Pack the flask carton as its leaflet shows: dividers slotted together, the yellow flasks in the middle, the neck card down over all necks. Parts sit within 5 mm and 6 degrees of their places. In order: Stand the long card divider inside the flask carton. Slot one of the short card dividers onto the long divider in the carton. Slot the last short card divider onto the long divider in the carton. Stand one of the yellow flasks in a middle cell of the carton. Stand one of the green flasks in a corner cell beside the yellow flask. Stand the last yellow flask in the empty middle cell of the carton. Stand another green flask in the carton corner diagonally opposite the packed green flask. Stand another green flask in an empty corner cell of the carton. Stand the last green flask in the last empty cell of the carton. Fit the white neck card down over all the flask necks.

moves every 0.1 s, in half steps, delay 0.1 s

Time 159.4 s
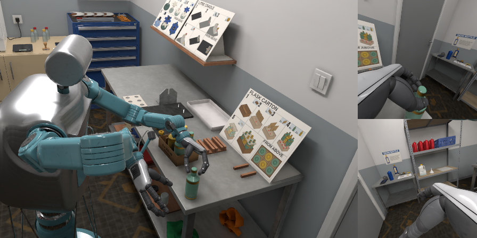C528 R504656419578561491490500401096t515488623i521606624m504606625e466596388 L530679480493557418400500509030t516476625i521431625m504432625e458673570

Lt500494500i500504500m500505500
Lt500494500i500504500m500505500
Lt500494500i500504501m500505500
Lt500500499i500504500m500501499
Lm500500499
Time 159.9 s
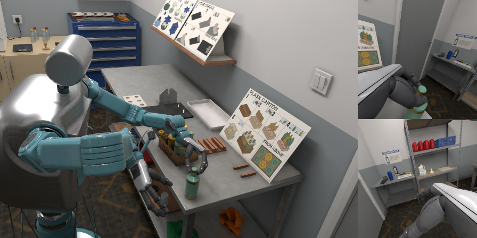C528 R504656419578561491490500401096t515488623i521606624m504606625e466596388 L530678480493557418400500509018t515471625i521436626m504438626e458673570

Lt501490497i500503498m500504498
L500494500t501483496i500506498m500505499
L498468501t502479495i500509497m500507498
L497436507499498498500t502482495e516472511
L495412515500496500500i499511497m500508497
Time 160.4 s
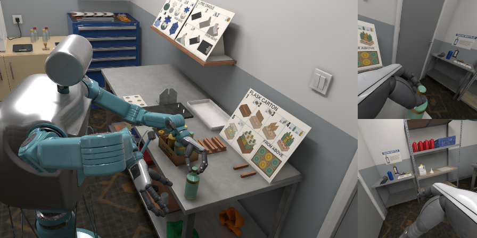C528 R504656420578561491490500401096t515488623i521606624m504606625e466596388 L530676480493557418400500509016t515469624i521437625m504438626e459672570

L491398522502494499500
L486394530500494500500
L484398538500492500500
L481402549500492500500
L479406556502490499500
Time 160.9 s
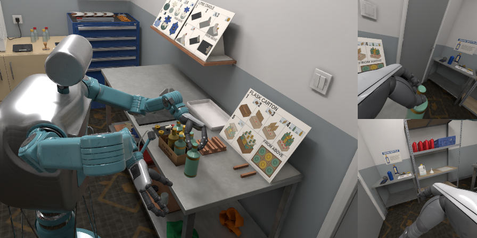C528 R504656419578561491490500401096t515488623i521606624m504606625e466596388 L527651487498558418400500503015t515468625i521437626m503439626e463662576

L474414564502488499500
L472422572501488502500
L468434581501488502500e481460557
L465442588501486502500
L463454592502484499500
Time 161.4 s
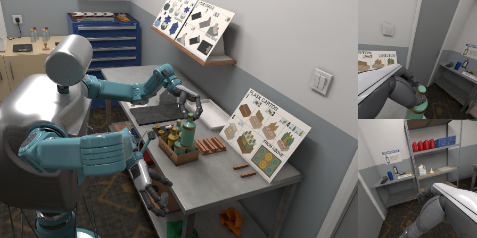C528 R504656419578561492490500401096t515488623i521606624m504606625e466596388 L521630505507558419400500492015t515469625i521437626m503439626e462651587

L461466596503484501500
L461482600501484502500
L461494603501484502500
L460510601503484501500
L460524598503484501500
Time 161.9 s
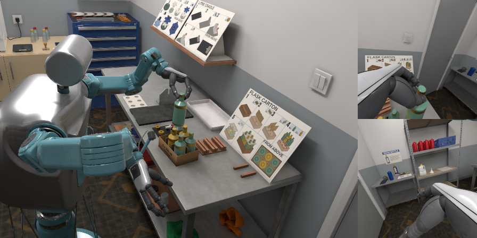C528 R504656419578561492490500401096t515488623i521606624m504606625e466596388 L511622531519559422403500477015t515469625i521437626m503439626e449647604

L464540593501484502500t501484495i500511496m501508496
L467552587501484502500
L473556569500488500500e382488546
L478556552500490500500e390470536
L483558541501492502500e406468524
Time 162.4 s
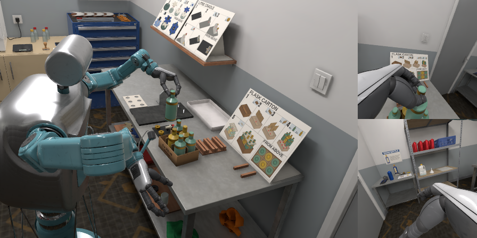C528 R504656420578561492490500401096t515488623i521606624m504606625e466596388 L503633554530560426407501463015t515469625i521438625m504439625e420648619

L486564535503494501500e435510505
L489570528503494501500e457554492
L494556520501494502500e474552488
L496524509e487522494
Le497502499
